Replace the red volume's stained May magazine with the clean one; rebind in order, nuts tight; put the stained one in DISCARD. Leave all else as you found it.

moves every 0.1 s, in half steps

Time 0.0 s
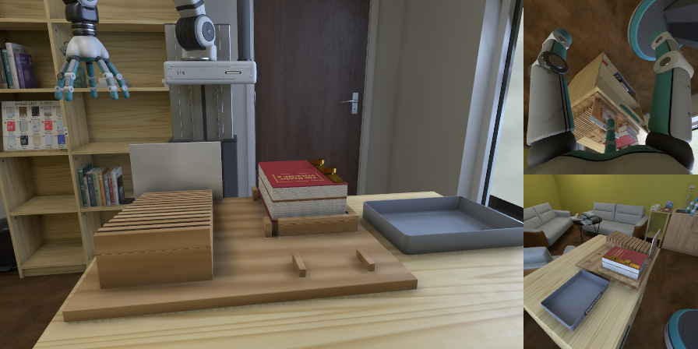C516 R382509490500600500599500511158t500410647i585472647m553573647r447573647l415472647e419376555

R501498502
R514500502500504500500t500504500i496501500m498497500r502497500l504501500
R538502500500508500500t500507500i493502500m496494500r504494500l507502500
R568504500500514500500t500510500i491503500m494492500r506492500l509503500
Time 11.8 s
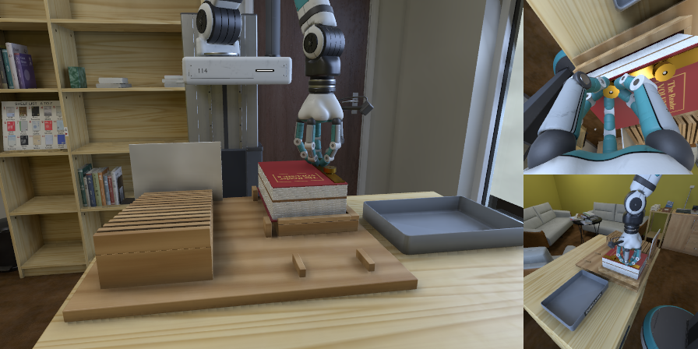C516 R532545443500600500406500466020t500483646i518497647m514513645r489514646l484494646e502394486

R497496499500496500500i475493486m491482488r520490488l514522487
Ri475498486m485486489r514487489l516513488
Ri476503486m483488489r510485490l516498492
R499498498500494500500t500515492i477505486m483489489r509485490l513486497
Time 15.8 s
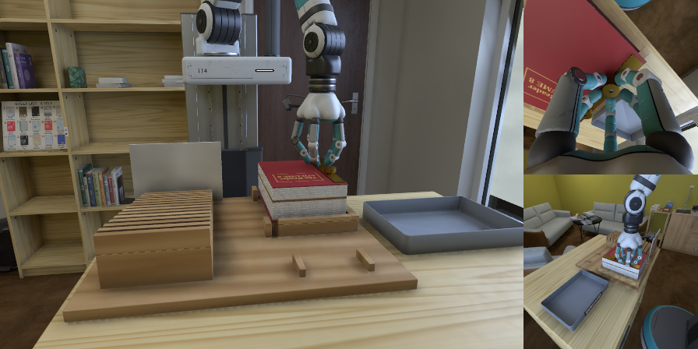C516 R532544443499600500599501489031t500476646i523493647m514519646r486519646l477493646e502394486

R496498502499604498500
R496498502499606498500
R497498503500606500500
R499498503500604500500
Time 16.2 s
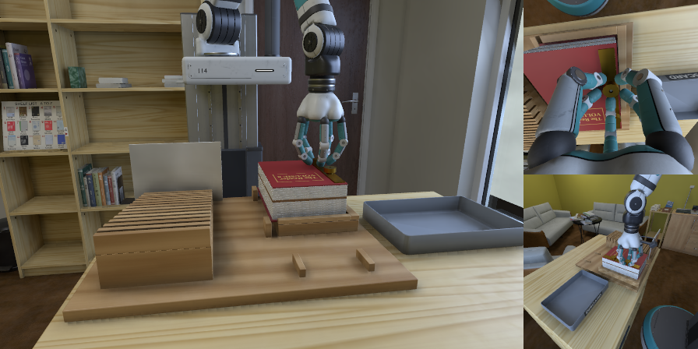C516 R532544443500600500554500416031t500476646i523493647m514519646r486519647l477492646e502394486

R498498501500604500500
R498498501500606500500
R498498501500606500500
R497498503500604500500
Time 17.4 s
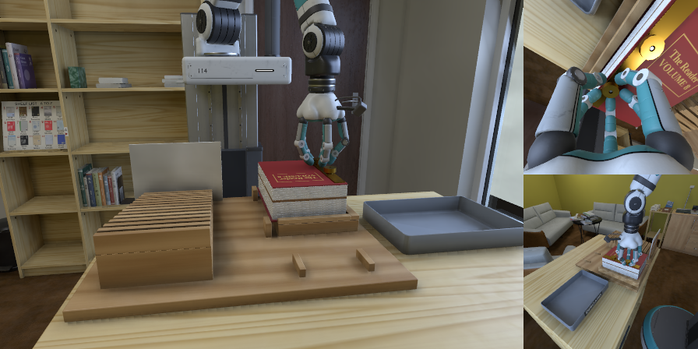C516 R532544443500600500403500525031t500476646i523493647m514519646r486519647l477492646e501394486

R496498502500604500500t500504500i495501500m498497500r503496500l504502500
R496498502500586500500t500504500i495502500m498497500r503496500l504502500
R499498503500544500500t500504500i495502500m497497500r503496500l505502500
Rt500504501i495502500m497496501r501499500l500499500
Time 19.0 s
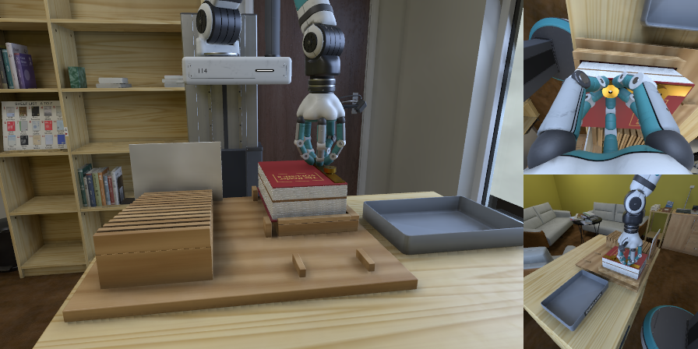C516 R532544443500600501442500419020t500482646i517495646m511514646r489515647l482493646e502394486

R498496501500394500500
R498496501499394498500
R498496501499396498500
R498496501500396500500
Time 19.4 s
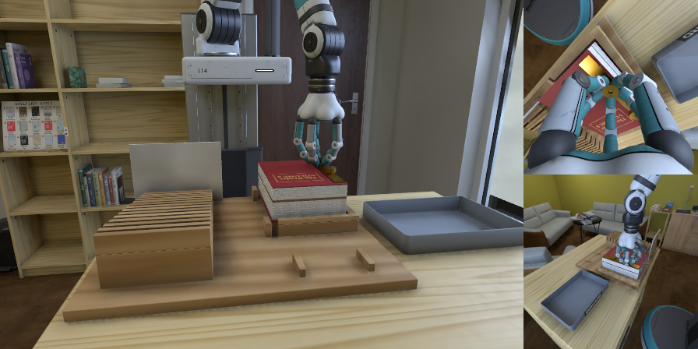C516 R532544443500600500517500402020t500482646i517495646m511514646r490515647l482493646e502394486

R498496501500394500500
R498496501500394500500
R498496501499396498500
R498496501499396498500
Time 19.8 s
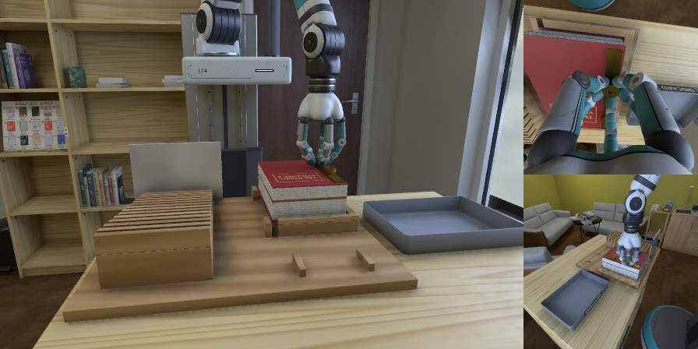C516 R532544443500600500583500444020t500482646i517495646m511514646r490515647l482493646e502394486

R498496501500394500500
R498496501500394500500
R498496501500396500500
R498496501500396500500
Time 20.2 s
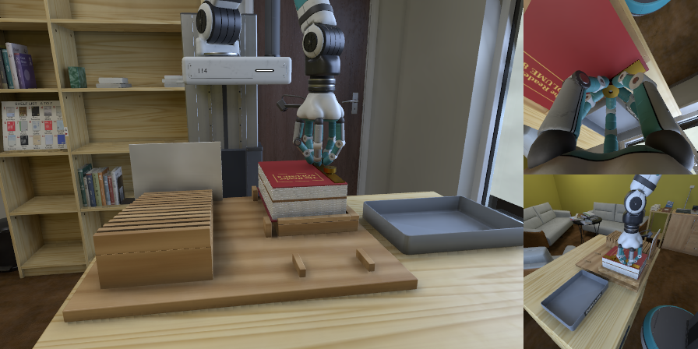C516 R532544443500600500598500520020t500482646i517495647m511514646r490515647l483494646e502394486

R498496501500394500500
R498496501499394498500
R498496501499396498500
R498496501500396500500
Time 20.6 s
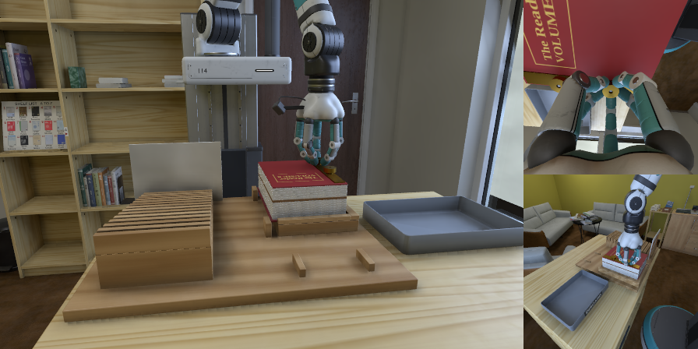C516 R532544443500600500555500584020t500482646i517495646m512514646r490515647l483494646e501394486

R498496501500394500500
R498496501500394500500t500507496i488503494m492492494r508490493l511506494
R498496501499396498500t500502499i496501498m497497498r502497498l503502498
R499496503499410498500t500499500i501500500m501500500r499500500l499500500
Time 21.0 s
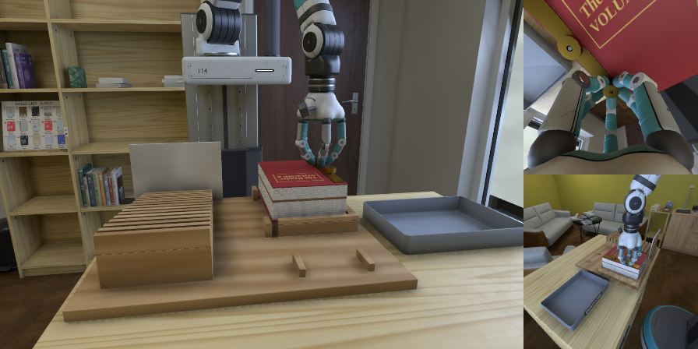C516 R532544443501600500480500598022t500482646i518495647m512515647r489516647l482494647e501394486

R497498503498482501500
R499498503500562500500t500499500m500500499r500500499l499500500
R498498501500598500500t500499500i500499500m500500499r500501500
R496498502500606500500t500497500i503499500m500503500r498503500l497499500
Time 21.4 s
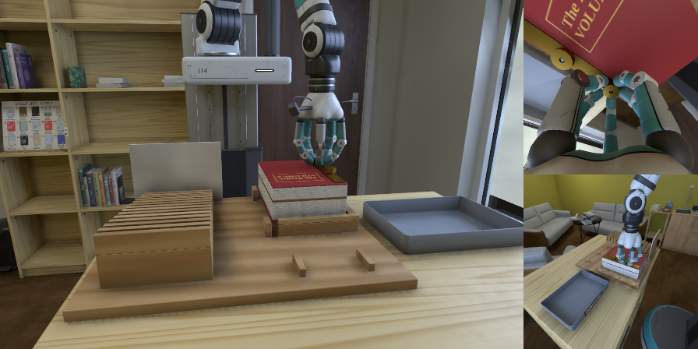C516 R532544443500600500523500597026t500480646i519494647m514516646r489518647l481493647e501394486

R497498503500606500500t500496500m500503500
R499498503500606500500t500498500
R498498501500604500500r498502500
R496498502500604500500i501499499r499501499l499500500
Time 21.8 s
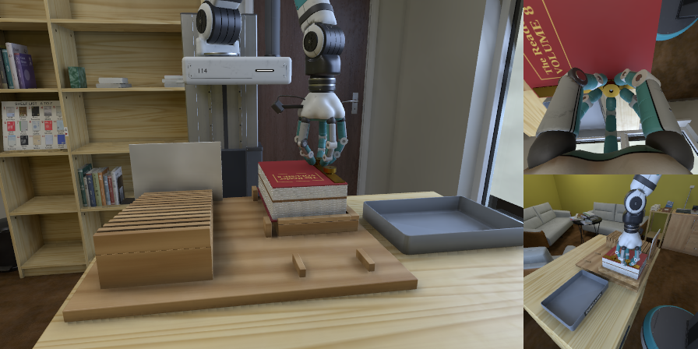C516 R532544443500600500580500560030t500477646i522493647m514519647r487519647l478493647e502394486

R496498502500606500500t500499500l499500500
R497498503500606500500
R499498503500604500500i501500500
R498498501500604500500
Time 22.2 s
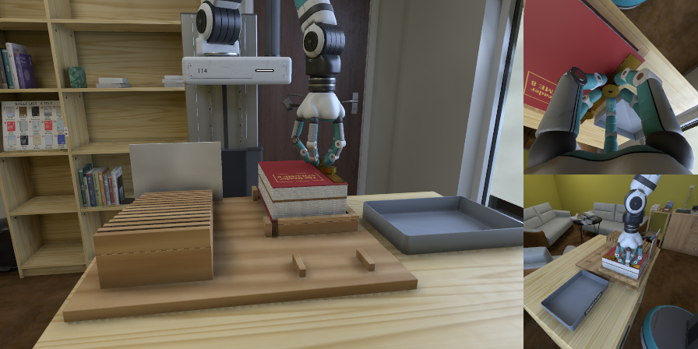C516 R532544443500600500597500475032t500476646i523492646m514519647r486520646l478493647e502394486

R498498501500606500500
R496498502500606500500
R496498502499604498500
R498498501499604498500
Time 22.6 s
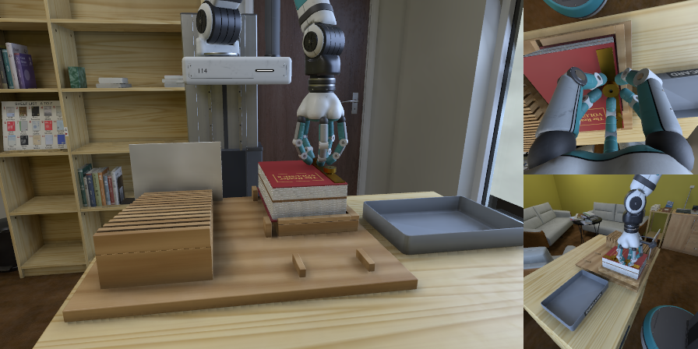C516 R532544443500600500550500413032t500476646i523493646m514519647r486520646l477493647e501394486

R499498503500606500500
R499498503500606500500
R496498502500604500500
R496498502500604500500
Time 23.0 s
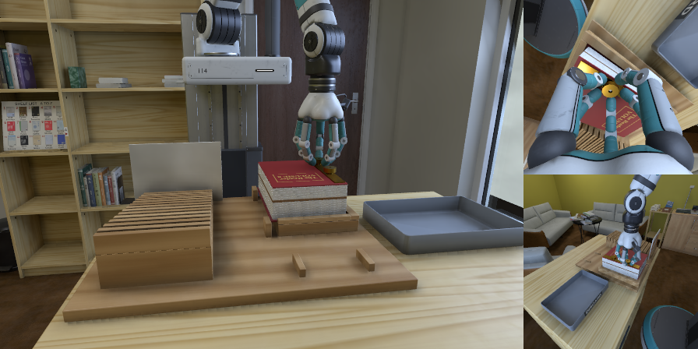C516 R532544443500600500473500404032t500476646i523493646m514519647r486520646l477493647e502394486

R498498501500606500500
R499498503500606500500
R497498503500606500500
R497498503499604498500
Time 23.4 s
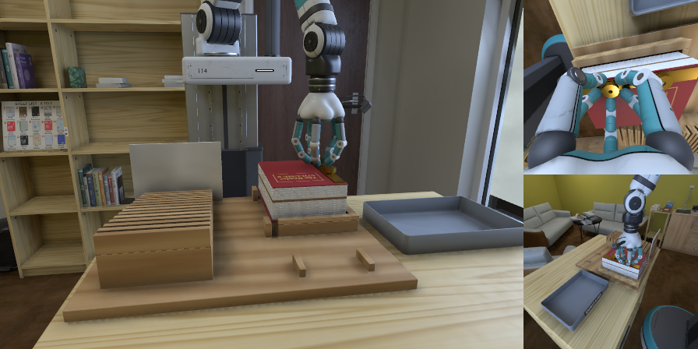C516 R532544443500600501417500444032t500476646i523493646m514519647r486520646l477493647e502394486

R498498501499604498500
R498498501500606500500
R498498501500606500500m499500500l501500500
R496498502500604500500t500503500i497501500m497497500r501497500l504501500
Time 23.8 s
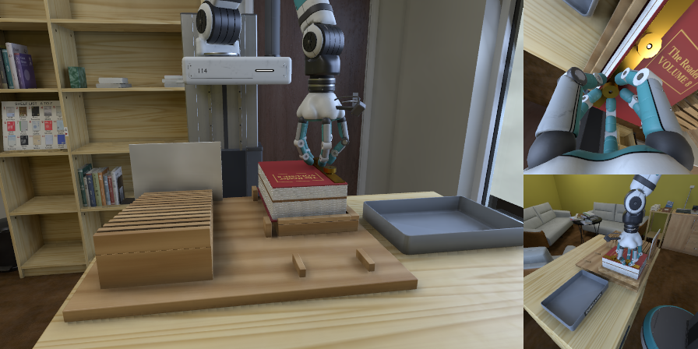C516 R532544443500600500402500521032t500476646i523493646m514519647r486520646l478493647e501394486

R497498503500604500500t500504500i496501500m497496500r502496500l505502500
R499498503500578500500m497496500l505502500
R498498501500534500500t500504501i496501501m497496500r503496501l505502500
Rt500504500i496501500m499500499r503496500l501500499
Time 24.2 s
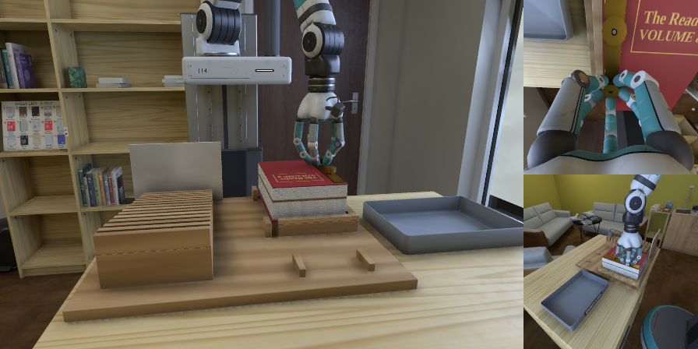C516 R532544443500600500427500569024t500481647i519494647m512516648r488516647l481494648e501394486

Rt500501500i495502500r500499500
Rt500502499i498501499m497497498r502497498l505501498
R497498503500472500500t500506497i492503495m493491495r506492495l511503495
R497498503500430500500t500511495i486504492m489486492r510487492l517505492
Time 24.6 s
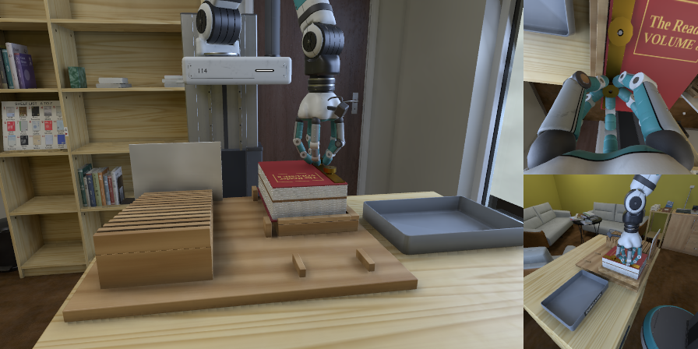C516 R532544443500600500417500556021t500482647i518495647m512515647r489515647l482493647e501394486

R498498501500404500500t500513493i483505490m488484490r512485490l519508490
R498498501500396500500l517509490
R498498501500394500500i483504490m489485490
R496498502499394498500
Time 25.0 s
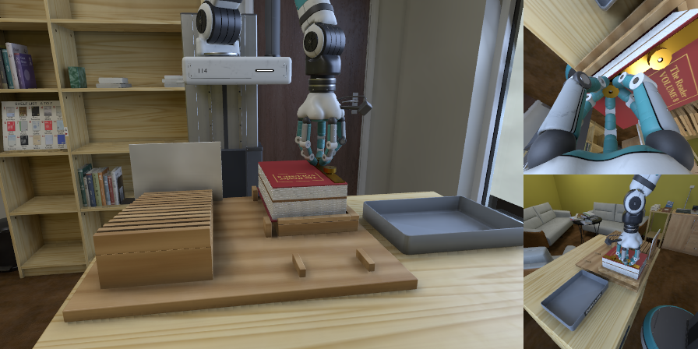C516 R532544443500600501400500491020t500483646i517495646m511515647r489515647l483493647e502394486

R496498502499396498500i483503491l517509490
R496498502500396500500
R498498501500394500500
R498498501500394500500
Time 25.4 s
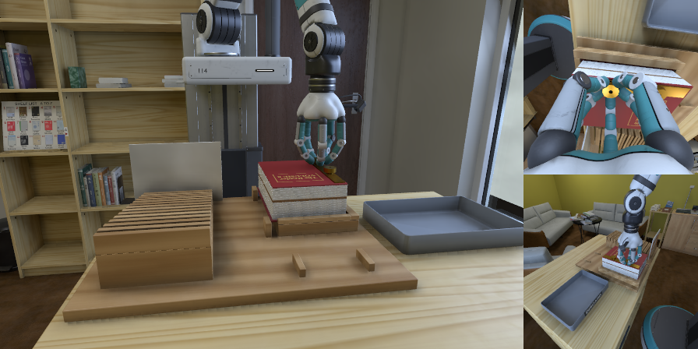C516 R532544443500600501445500417020t500482646i517495646m512514647r489515647l483494647e502394486

R498498501499394498500l517510489
R498498501499396498500
R498498501500396500500
R498498501500394500500
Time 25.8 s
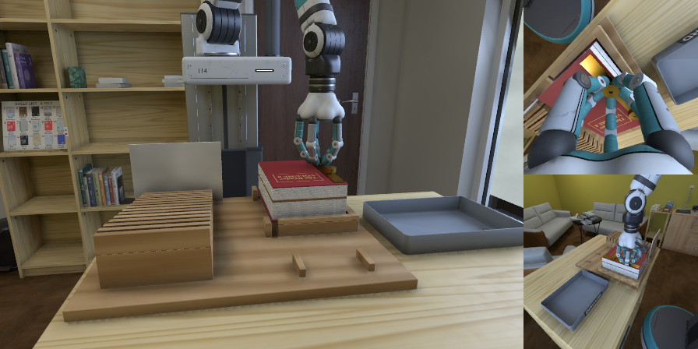C516 R532544443500600500511500401020t500483646i517495647m512514647r489515647l483494647e502394486

R498498501500394500500
R498498501500396500500
R498498501499396498500i483503490m488487491l516510490
R498498501499394498500
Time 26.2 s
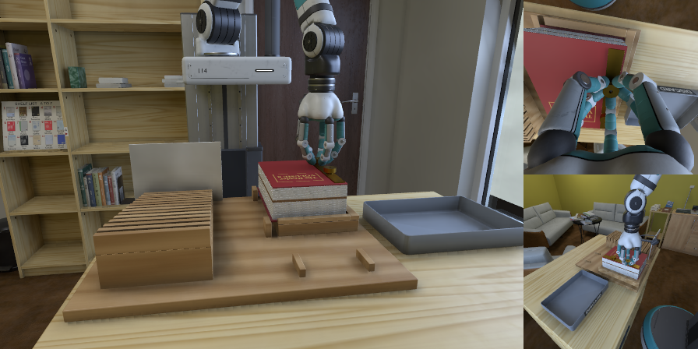C516 R532544443500600500584500446020t500483646i517495647m512514647r489515647l483494647e501394486

R498498501500394500500
R498498501500394500500
R498498501500394500500
R498498501500396500500
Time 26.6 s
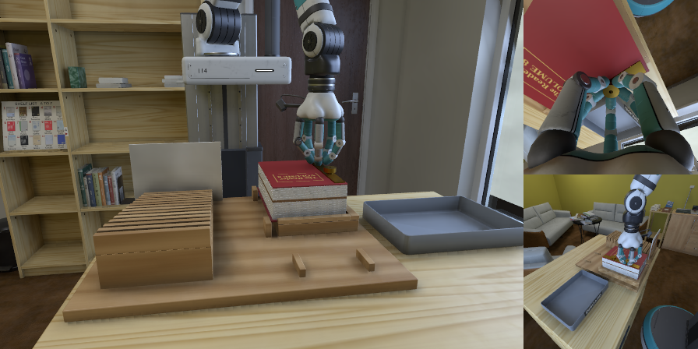C516 R532544443500600500599500514020t500483646i517495646m512514647r490515647l483494647e501394486

R498498501500396500500
R499498503499394498500
R499498503499394498500
R499498503500396500500
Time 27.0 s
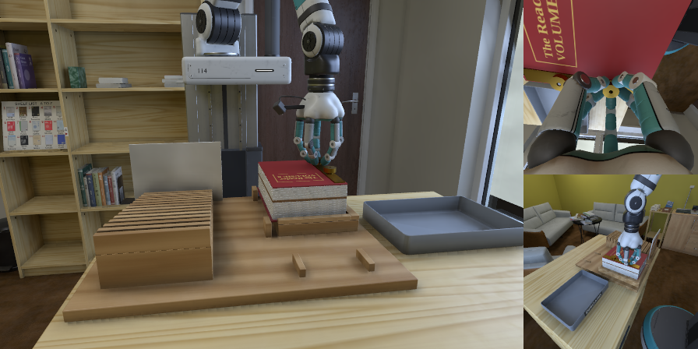C516 R532544443500600500552500586020t500483646i517495646m512514647r490515647l483494647e501393486

R499498503498396501500
R499498503500394500500t500507497i489502495m492492495r507491495l510507495
R499498503500394500500t500501499i498500499m499498499r501498499l502501499
R496498502500422500500t500499500i501500500m500501500r500501500l499500500
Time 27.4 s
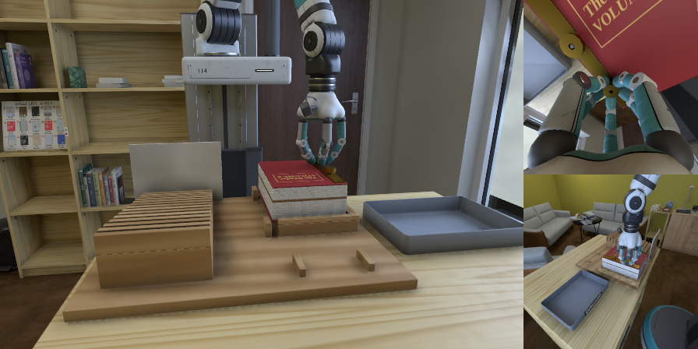C516 R532544443500600500484500599021t500482647i518495647m512515647r489515647l482494647e501393486

R496498502499500498500
R498498501499572498500t500500499m500500499r500501499l499500499
R497498503500602500500t500499499i501500499m500501499r499500499
R499498503500606500500t500496499i504499499m502503499r497503499l496499499
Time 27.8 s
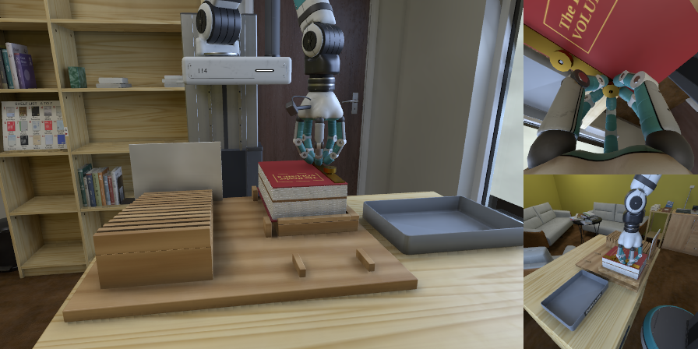C516 R532544443500600500518500598025t500480646i519494647m514516647r489517647l481494647e501393486

R499498503500604500500t500495500i505498500m502504500r496503500
R498498501500604500500i505498500m501503500
R496498502500606500500t500499500i502499500r499501500
R496498502500606500500
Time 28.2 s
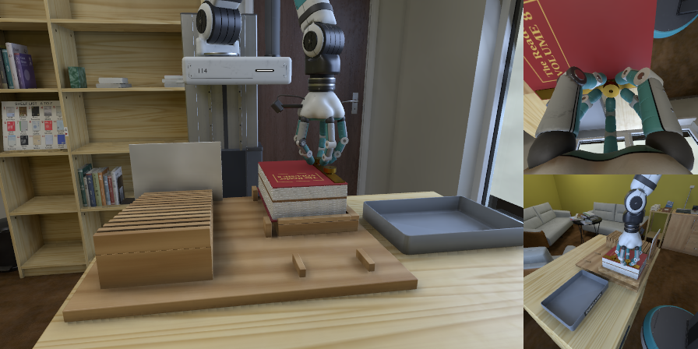C516 R532544443500600500588500548033t500476646i524492646m515519647r485520646l477493646e501393486

R498498501500606500500i499500500
R498498501500606500500
R497498503500604500500
R497498503500604500500
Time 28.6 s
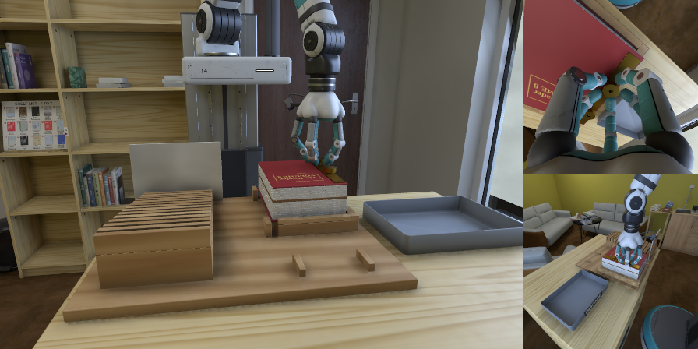C516 R532544443500600500598500480032t500476646i523492646m515519647r486520646l477493646e501393486

R498498501500606500500
R498498501500606500500
R498498501499604498500
R498498501499604498500
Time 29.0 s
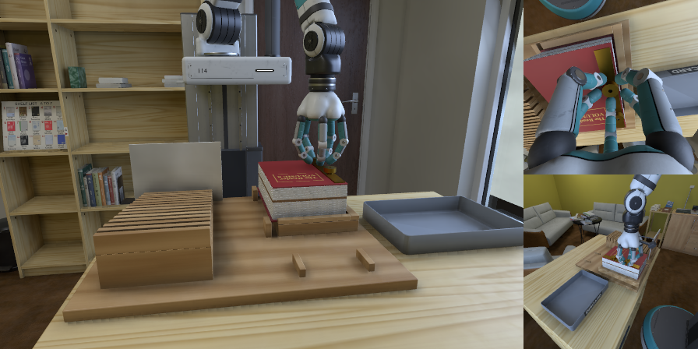C516 R532544443500600500546500411032t500476646i523492646m515519647r486520646l477493646e501393486

R496498502500606500500
R497498503500606500500
R499498503500604500500
R498498501500604500500
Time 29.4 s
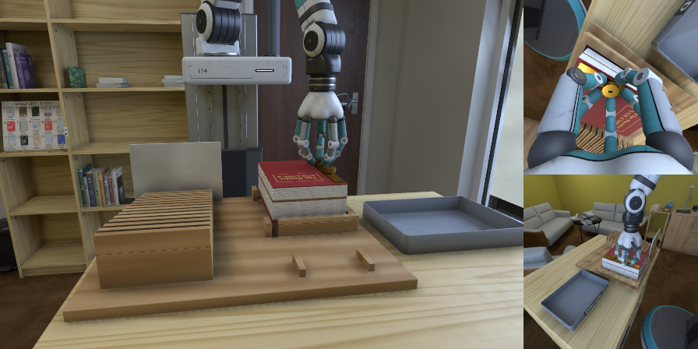C516 R532544443499600500478500402032t500476646i523492646m515519647r486520646l477493646e501393486

R496498502500606500500
R496498502499606498500
R499498503499604498500
R499498503500604500500
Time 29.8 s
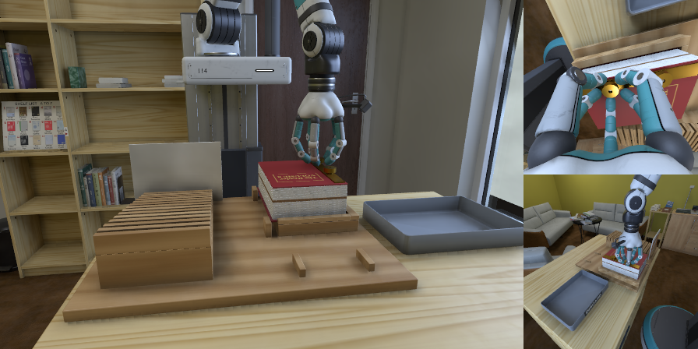C516 R532544443500600500415500448032t500476646i523492646m515520647r486520646l477493646e501393486

R498498501500606500500
R496498502500606500500
R496498502500604500500m499499500l501500500
R499498503500604500500t500503500i496502500m497496500r502497500l504501500
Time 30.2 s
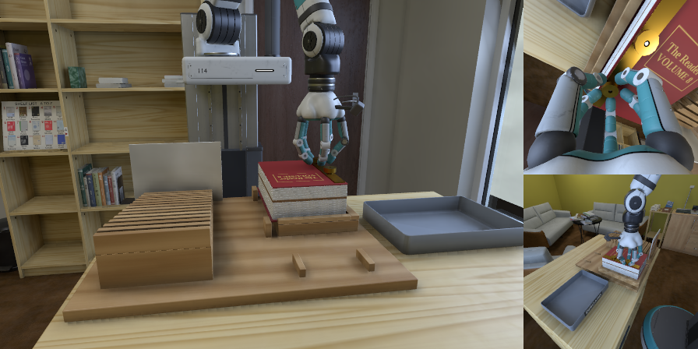C516 R532544443500600500403500525032t500476646i523492646m515519647r486520646l477493646e501393486

R499498503500602500500
R498498501500570500500t500503501i496502500m497496500r502497500l504501500
R496498502500528500500t500504501i495501500m497496500r503496500l504501500
Rt500504500i495501500m499500499l505501500
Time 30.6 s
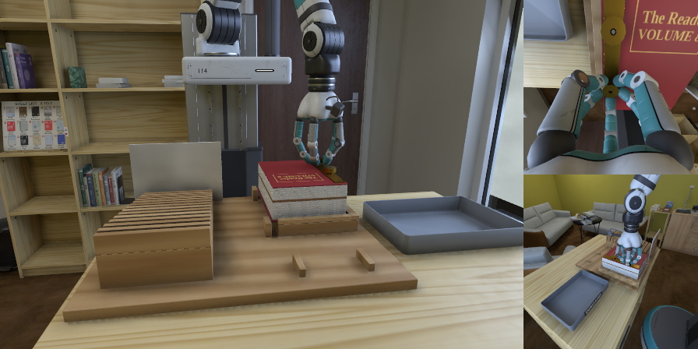C516 R532544443500600500428500569025t500480647i519494647m512516647r488517646l481494647e501393486

Rt500505500i495501500r503496500l500500499
R499500503500496500500t500504498i495502497m495495497r503496498l505502497
R499500503500464500500t500508496i489504494m491489494r506491494l511504494
R497498503500422500500t500511493i484505489m488484490r510486489l517506490
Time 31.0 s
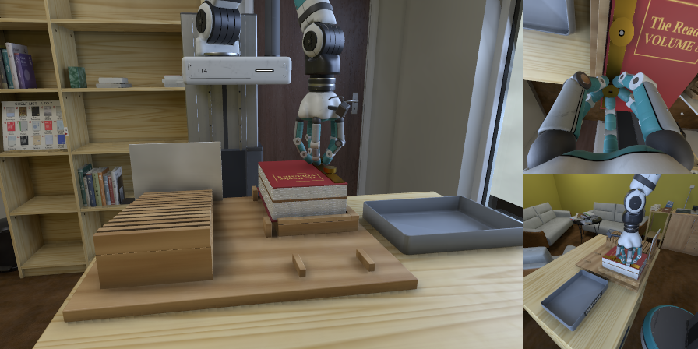C516 R532544443500600501416500554021t500482647i517495647m511515647r489515647l482493646e501393486

R497498503500400500500t500511493i483504490
R498498501499394498500r510488491l516507491
R498496501499394498500t500511494i484504491l515508491
R496496502500396500500
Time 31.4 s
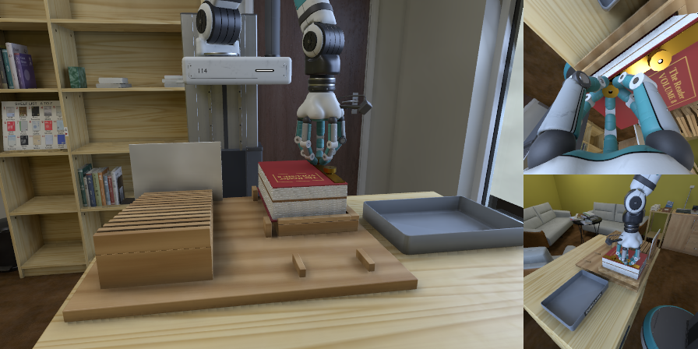C516 R532544443500600500401500487020t500482646i517495646m511514646r489514646l483493646e501393486

R496498502500394500500i484503491m490486491
R496498502500394500500
R496496502500396500500
R498498501500396500500
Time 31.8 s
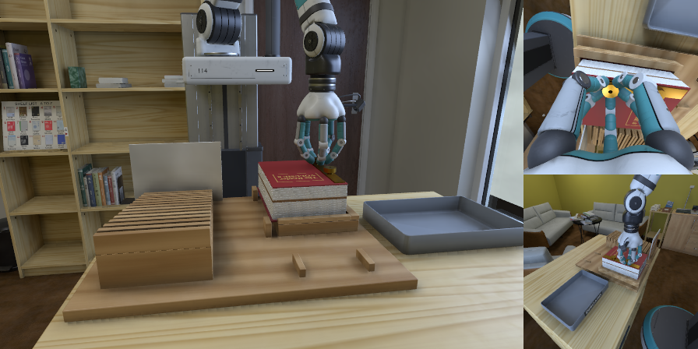C516 R532544443500600500448500415020t500482646i517495646m511514646r489514646l482493646e501393486

R498498501500394500500
R496496502500394500500
R496496502500394500500r511488491l515509491
R498498501500394500500
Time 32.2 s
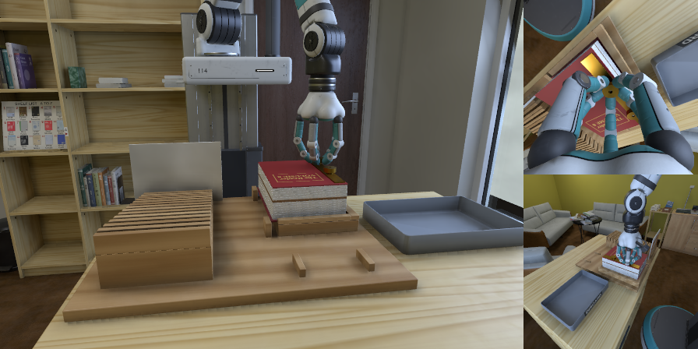C516 R532544443499600500525500403020t500482646i517495646m512514646r489515646l482494646e501393486

R498498501500394500500
R498496501500396500500
R498498501500396500500
R498498501500394500500
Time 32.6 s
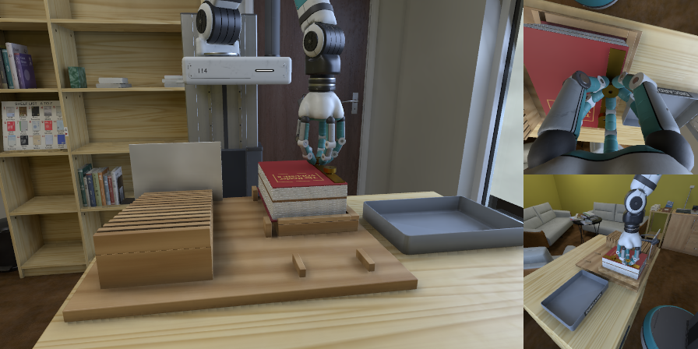C516 R532544443500600500581500441020t500482646i517495646m512514646r489515646l482494646e501393486

R498496501500394500500
R498496501500394500500m488487491r510488491
R498498501500394500500
R498498501500396500500
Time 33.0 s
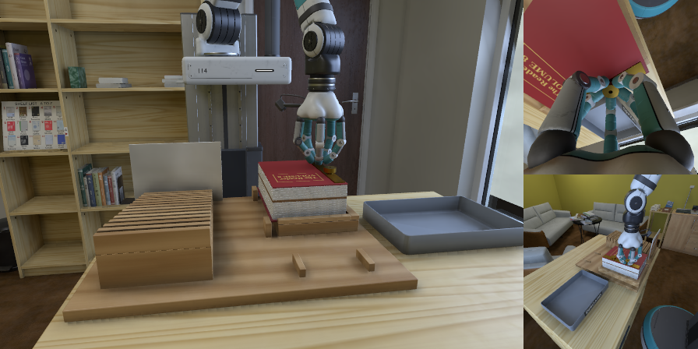C516 R532544443500600500596500527020t500482646i517495646m512514646r489515646l482494646e501393486

R498496501500396500500
R498498501500394500500
R498498501499394498500
R498496501499394498500
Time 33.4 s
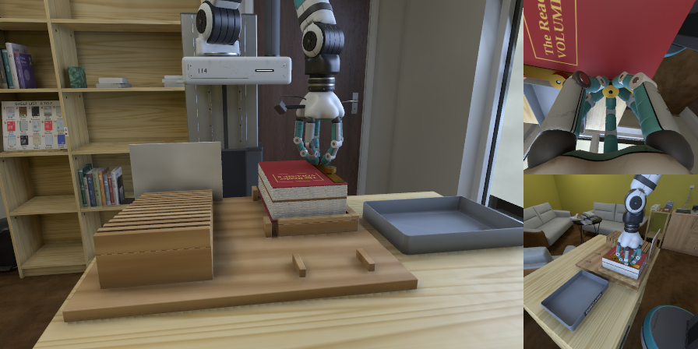C516 R532544443500600500548500588020t500482646i517495646m512514647r489515646l482494646e501393486

R498496501500394500500
R499498503500394500500t500505497i491502495m494493496r505493496l508504496
R499498503499396498500t500499500i500499500m500499500r500499500l501500500
R499498503499436498500m500501500r500501500l499500500
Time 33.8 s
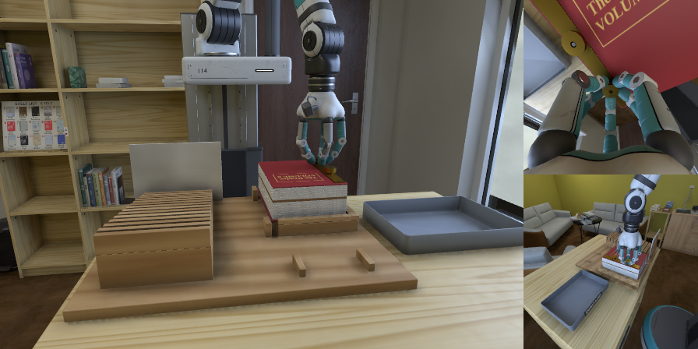C516 R532544443500600500474500597022t500481646i518495647m512515647r489515646l482493647e501393486

R498498501498518501500i501500500r500501500
R498498501500580500500t500500499m500500499r500501499l499500499
R499498503500602500500t500499499i501500499m500501499r499500499
R497498503500604500500t500496500i503499499m501503499r498502499l497499500
